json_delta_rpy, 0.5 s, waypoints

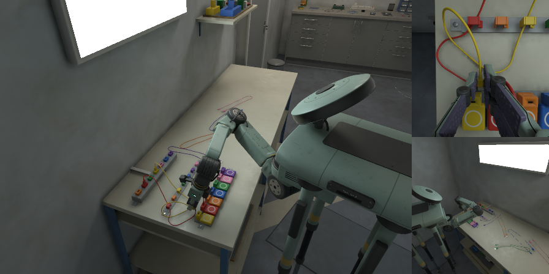R 498 277 910, 29 10 -95, 31 -95 -1, 11. Base. Camera -64 833 1810, 53 -62 -57, -76 -65 -1

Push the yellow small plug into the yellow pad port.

{"arm": {"position": {"x": -8.0, "y": -1.6, "z": -9.8}, "rotation": {"roll": -0.5, "pitch": -0.3, "yaw": 0.1}, "grip": 0.08}, "base": {"forward": 0.0, "left": -0.1, "turn_left": 0.0}}
